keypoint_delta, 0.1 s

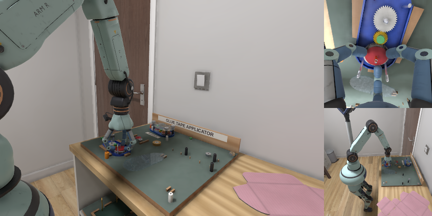R -153 328 649, -1 100 0, 88 1 48, 39, tips 0 -32 134, 22 12 133, -22 13 133. Base. Camera 357, 1 23 97, 100 -4 0

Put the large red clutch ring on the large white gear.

R500500500494501497506501503t500497503i503502500m497502500 B500500500
